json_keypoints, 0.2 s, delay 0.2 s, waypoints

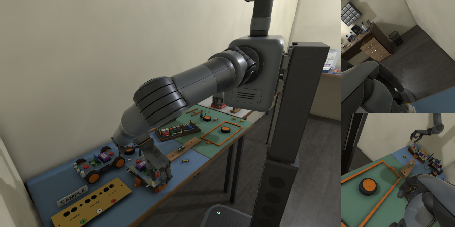R 267 -370 121, 0 1 -100, 12 99 1, 31, tips 17 14 109, 27 79 110, 6 44 75, -13 40 67. L 295 357 89, 3 0 -100, 100 -5 3, 24, tips 17 -26 123, 25 -67 125, 6 -66 124, -13 -40 66. Base. Camera -37 802 632, 46 -78 -42, -87 -49 -4
{"right": {"points": [267.1, -370.5, 240.9, 263.7, -395.2, 120.8, 269.7, -344.2, 121.1], "thumb": [17.1, 13.7, 109.2], "index": [26.9, 79.1, 110.1], "middle": [5.6, 44.0, 74.8], "ring": [-13.1, 40.2, 66.7]}, "left": {"points": [291.4, 357.0, 209.3, 316.8, 355.7, 89.9, 272.4, 358.1, 88.8], "thumb": [16.6, -25.5, 123.3], "index": [25.3, -66.9, 124.9], "middle": [5.6, -66.2, 124.4], "ring": [-13.1, -40.2, 66.5]}, "base": [0.0, 0.0, 0.000]}

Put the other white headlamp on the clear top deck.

{"right": {"points": [267.3, -370.0, 241.8, 264.1, -394.7, 121.6, 269.7, -343.7, 121.9], "thumb": [17.0, 13.2, 109.2], "index": [26.6, 79.5, 110.3], "middle": [5.6, 44.0, 74.9], "ring": [-13.2, 40.2, 66.7]}, "left": {"points": [290.7, 357.4, 207.4, 306.5, 356.4, 87.5, 276.9, 358.0, 87.3], "thumb": [16.1, -29.3, 123.2], "index": [24.9, -66.4, 124.8], "middle": [5.6, -65.2, 123.8], "ring": [-13.3, -40.3, 65.9]}, "base": [0.1, 0.0, -0.001]}
